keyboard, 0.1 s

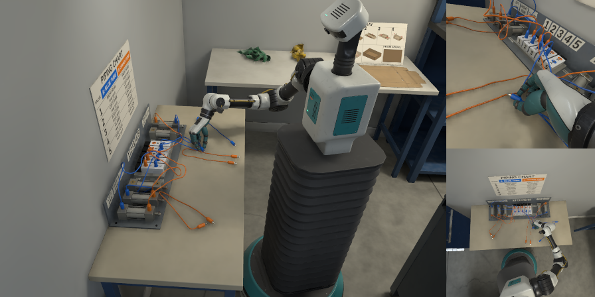R -86 986 1279, 17 94 -30, -86 0 -52, 4, tips 15 34 125, 15 62 126, 7 44 74, -10 41 66, -21 39 59. Base. Camera 1864, 1 61 79, 100 -2 0

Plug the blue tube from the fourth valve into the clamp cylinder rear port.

> x3 thumb 0 2 -1 index 0 -2 -1
